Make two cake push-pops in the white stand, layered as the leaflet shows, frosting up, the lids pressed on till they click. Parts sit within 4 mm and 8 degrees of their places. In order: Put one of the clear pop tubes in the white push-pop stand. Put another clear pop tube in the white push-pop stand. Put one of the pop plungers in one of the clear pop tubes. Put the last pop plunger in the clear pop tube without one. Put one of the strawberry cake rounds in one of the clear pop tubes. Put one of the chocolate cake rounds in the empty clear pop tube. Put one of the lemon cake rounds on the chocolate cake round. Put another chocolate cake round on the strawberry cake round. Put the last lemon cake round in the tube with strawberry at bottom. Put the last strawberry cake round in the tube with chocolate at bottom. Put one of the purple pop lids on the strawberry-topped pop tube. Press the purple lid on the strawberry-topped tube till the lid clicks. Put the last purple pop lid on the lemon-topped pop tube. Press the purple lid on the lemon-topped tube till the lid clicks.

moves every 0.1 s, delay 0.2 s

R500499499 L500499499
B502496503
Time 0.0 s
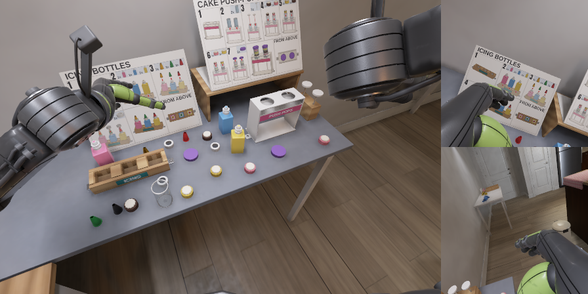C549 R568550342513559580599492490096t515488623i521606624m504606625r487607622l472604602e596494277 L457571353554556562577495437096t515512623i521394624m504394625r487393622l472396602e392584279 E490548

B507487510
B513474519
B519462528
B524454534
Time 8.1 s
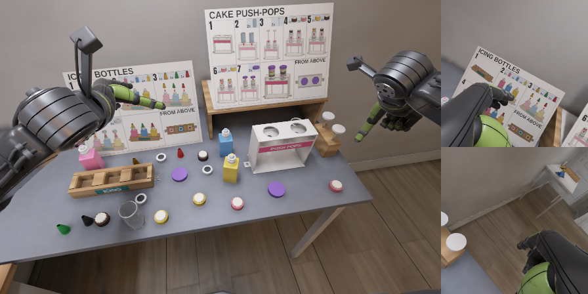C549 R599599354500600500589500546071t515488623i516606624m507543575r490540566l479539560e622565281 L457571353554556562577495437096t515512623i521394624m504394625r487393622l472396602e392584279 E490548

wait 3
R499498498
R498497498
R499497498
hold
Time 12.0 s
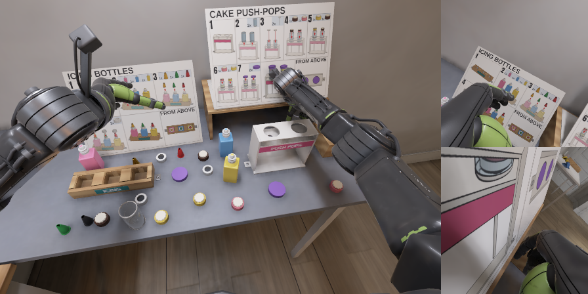C549 R569633403500600501593500537039t515510624i515584625m507543574r490540566l478539560e569579318 L457571353554556562577495437096t515512623i521394624m504394625r487393622l472396602e392584278 E490548

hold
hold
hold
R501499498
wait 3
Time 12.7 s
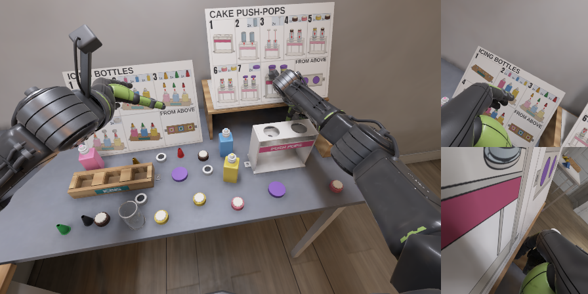C549 R569633403500600501593500537039t515510624i515584625m507543574r490540566l478539560e569580318 L457571353554556562577495437096t515512623i521394624m504394625r487393622l472396602e392584278 E490548

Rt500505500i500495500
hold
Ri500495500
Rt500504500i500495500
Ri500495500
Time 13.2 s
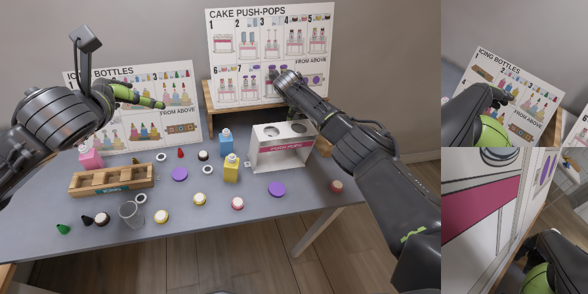C549 R569633403500600501593500537032t515514624i515579625m507543574r490540566l478539560e569580318 L457571353554556562577495437096t515512623i521394624m504394625r487393622l472396602e392584278 E490548

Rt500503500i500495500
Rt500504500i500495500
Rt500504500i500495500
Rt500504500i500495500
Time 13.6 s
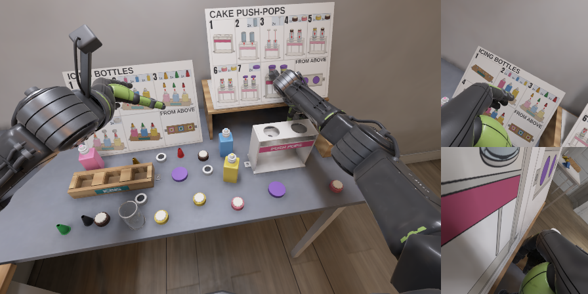C549 R569633403500600501593500537026t515518624i515574625m507543574r490540566l478539560e569580318 L457571353554556562577495437096t515512623i521394624m504394625r487393622l472396602e392584278 E490548

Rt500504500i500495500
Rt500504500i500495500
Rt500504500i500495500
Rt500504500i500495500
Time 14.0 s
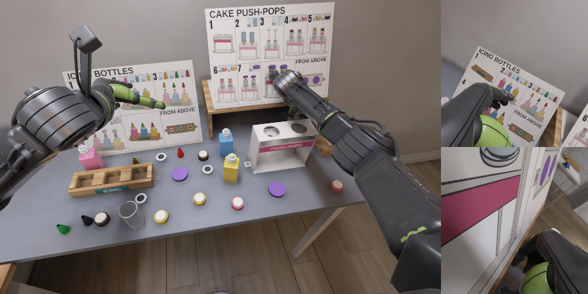C549 R569633403500600501593500537018t515522624i515568625m507543574r490540566l478539560e569580318 L457571353554556562577495437096t515512623i521394624m504394625r487393622l472396602e392584278 E490548

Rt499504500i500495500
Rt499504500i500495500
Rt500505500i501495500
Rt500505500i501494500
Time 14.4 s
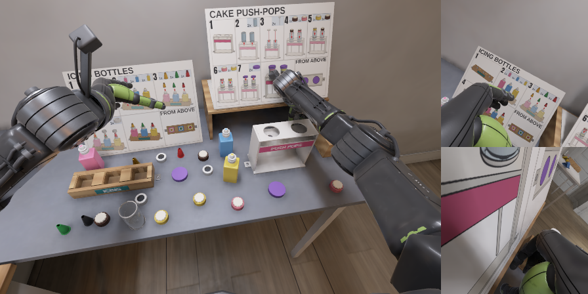C549 R569633403500600501593500537011t515527624i515562626m507543574r490540566l478539560e569580318 L457571353554556562577495437096t515512623i521394624m504394625r487393622l472396602e392584278 E490548

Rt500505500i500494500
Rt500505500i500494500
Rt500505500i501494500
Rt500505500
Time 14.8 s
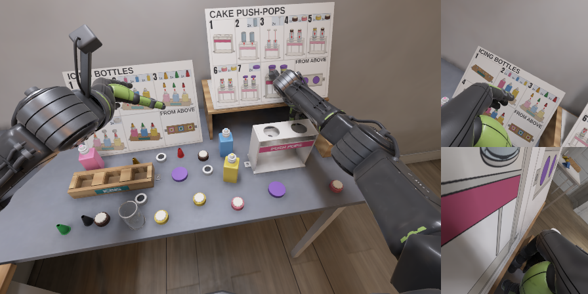C549 R569633403500600501593500537001t515533624i516555626m507543574r490540566l478539560e569580318 L457571353554556562577495437096t515512623i521394624m504394625r487393622l472396602e392584278 E490548

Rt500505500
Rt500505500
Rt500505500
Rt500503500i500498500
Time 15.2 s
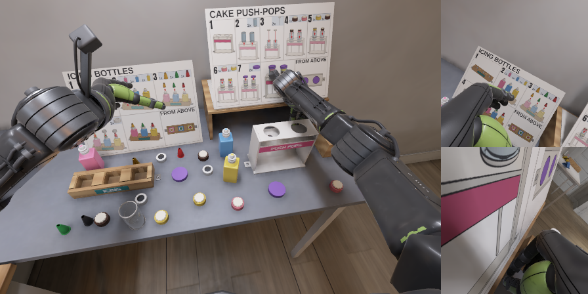C549 R569633403500600501593500537000t515538625i517552626m507543574r490540566l478539560e569580318 L457571353554556562577495437096t515512623i521394624m504394625r487393622l472396602e392584278 E490548

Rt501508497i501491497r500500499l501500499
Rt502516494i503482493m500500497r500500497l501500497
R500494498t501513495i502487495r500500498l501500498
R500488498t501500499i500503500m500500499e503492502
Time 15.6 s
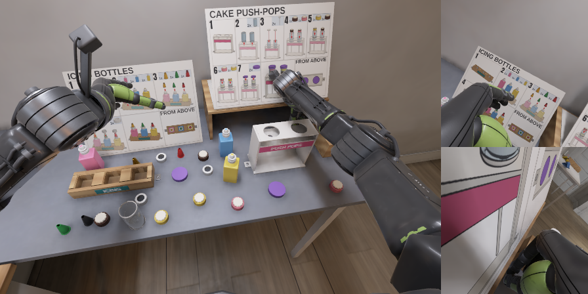C549 R569633403500600501593500537000t515540625i517550625m507543573r490540565l479539559e569580318 L457571353554556562577495437096t515512623i521394624m504394625r487393622l472396602e392584278 E490548

R502482498t500484499i498521501m500500502r500500502l500500502
R504477497t500479499i498527501m499500503
R505473496t500481500
R506470495m500500501
